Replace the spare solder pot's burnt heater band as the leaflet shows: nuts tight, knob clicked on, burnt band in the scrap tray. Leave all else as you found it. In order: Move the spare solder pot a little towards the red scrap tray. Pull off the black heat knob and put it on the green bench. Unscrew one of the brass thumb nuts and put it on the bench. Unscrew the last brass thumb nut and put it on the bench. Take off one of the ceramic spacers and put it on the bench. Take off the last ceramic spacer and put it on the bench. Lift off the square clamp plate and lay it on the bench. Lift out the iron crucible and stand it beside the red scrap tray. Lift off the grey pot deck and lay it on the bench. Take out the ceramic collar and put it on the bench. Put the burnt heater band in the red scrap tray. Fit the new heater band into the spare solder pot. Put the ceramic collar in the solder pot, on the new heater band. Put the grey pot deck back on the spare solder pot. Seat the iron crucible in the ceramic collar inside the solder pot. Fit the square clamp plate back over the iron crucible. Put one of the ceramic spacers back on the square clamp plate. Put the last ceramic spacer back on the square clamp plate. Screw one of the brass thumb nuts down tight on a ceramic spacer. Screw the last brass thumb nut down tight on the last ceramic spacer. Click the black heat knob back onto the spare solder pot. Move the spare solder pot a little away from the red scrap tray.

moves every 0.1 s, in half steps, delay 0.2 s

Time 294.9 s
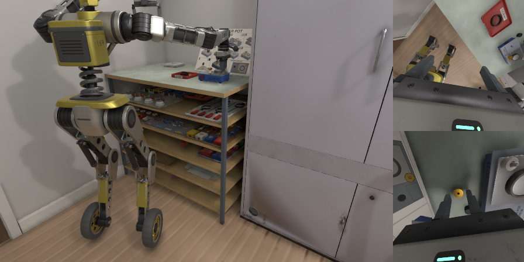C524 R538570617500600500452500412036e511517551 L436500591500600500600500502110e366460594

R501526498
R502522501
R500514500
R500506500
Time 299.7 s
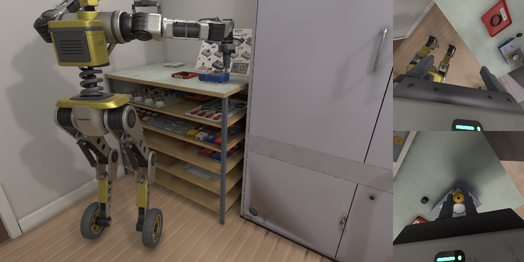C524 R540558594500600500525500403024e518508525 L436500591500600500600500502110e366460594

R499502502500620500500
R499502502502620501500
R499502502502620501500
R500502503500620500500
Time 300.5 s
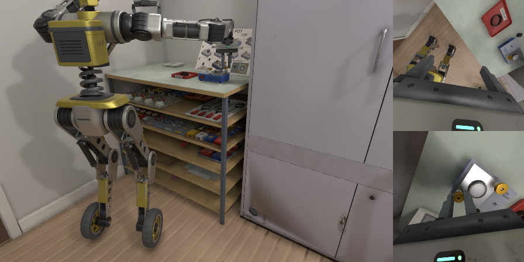C524 R540558593500600500402500482024e518509525 L436500591500600500600500502110e366460594

R500502503500622500500
R502502504502622501500
R502502504500620500500
R503502502500620500500e500496500
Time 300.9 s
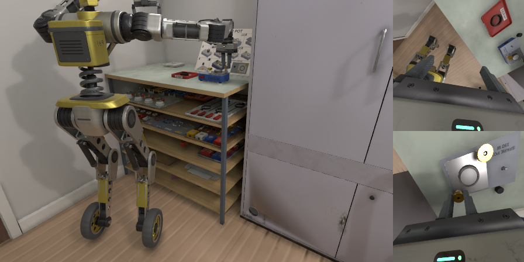C524 R540559593500600500431500573024e518509525 L436500591500600500600500502110e366460594

R503502502500620500500
R502502501500620500500
R502502501500620500500
R502502501500622500500
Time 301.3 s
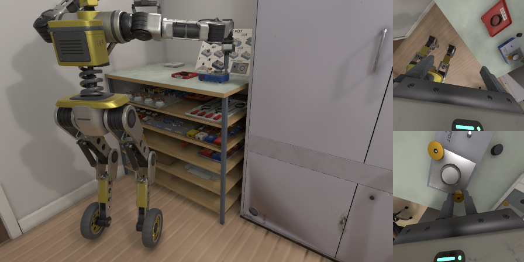C524 R540559594500600500512500599024e518509525 L436500591500600500600500502110e366460594

R502502501500622500500
R502502501500620500500
R502502501500612500500
R500502500500572500500
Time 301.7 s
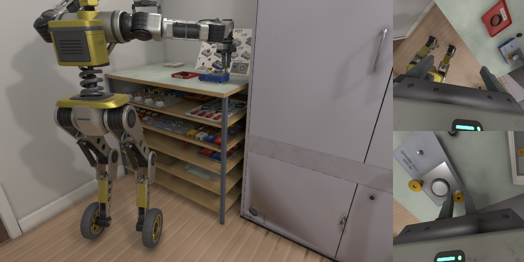C524 R540559594500600500578500563024e518509525 L436500591500600500600500502110e366460594

hold
R500502500500504500500
hold
R500502500500500500512
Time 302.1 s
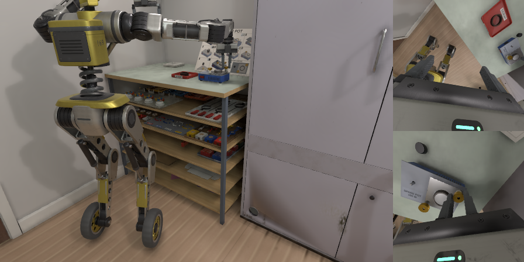C524 R540559594500600500600500503024e518509525 L436500591500600500600500502110e366460594

hold
hold
hold
R501500498500492500500
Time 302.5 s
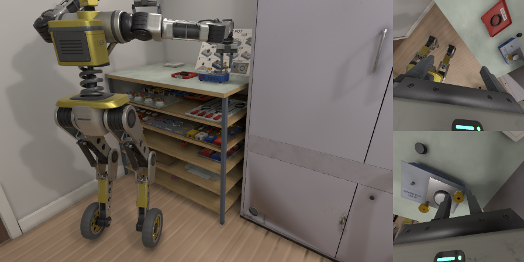C524 R540559594500600500600500503036e518509525 L436500591500600500600500502110e366460594

R501500498500450500500
R500500500500406500500
R500500500500384500500
R500500500500380500500
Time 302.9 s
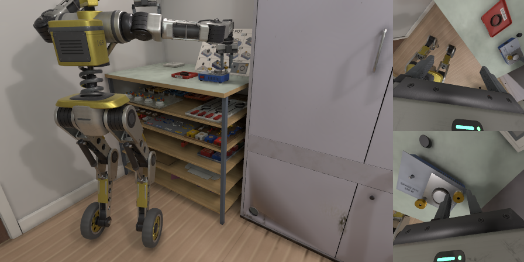C524 R540559594500600500596500527036e518509525 L436500591500600500600500502110e366460594

R500500500500378500500
R500500500500378500500
R500500500501378498500
R500500500501380498500
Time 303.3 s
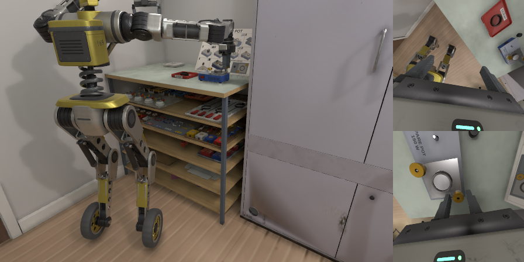C524 R540559594500600500541500591036e518509525 L436500591500600500600500502110e366460594

R500500500500380500500
R500500500500380500500
R500500500500378500500e501492498
R500500500500378500500
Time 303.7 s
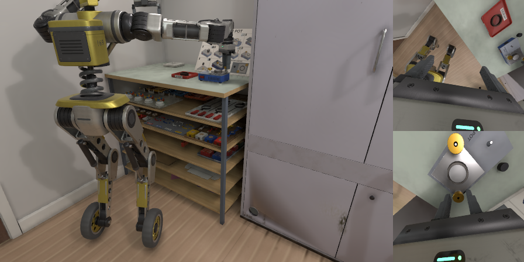C524 R540559594500600500455500590036e518509525 L436500591500600500600500502110e366460594

R502498501500380500500
R500500500500380500500
R500500500500378500500
R500500500502378501500
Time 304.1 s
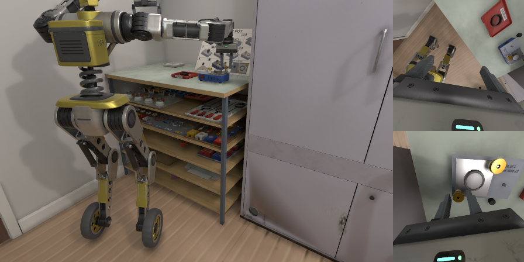C524 R540559594500600500403500522036e518508525 L436500591500600500600500502110e366460594

R500500500502380501500
R500500500501380498500
R500500500501378498500
R500500500500378500500
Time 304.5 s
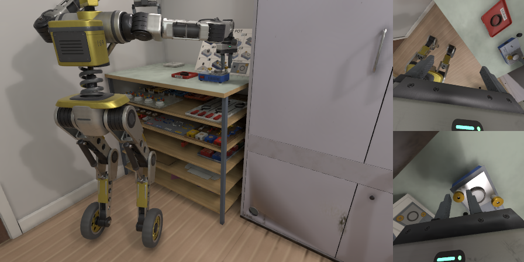C524 R540559594500600500421500439036e518508525 L436500591500600500600500502110e366460594

R500500500500380500500
R500500500500380500500
R500500500500380500500
R500500500500378500500
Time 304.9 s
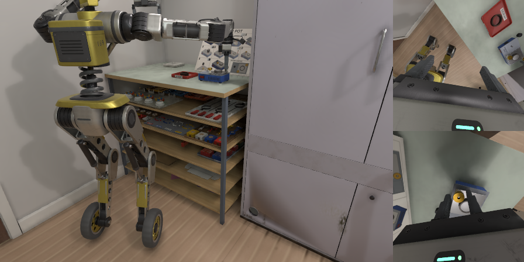C524 R540559594500600501487500401036e518508525 L436500591500600500600500502110e366460594

R500500500500378500500
R500500500501388498500
R500500500501428498500
R500500500
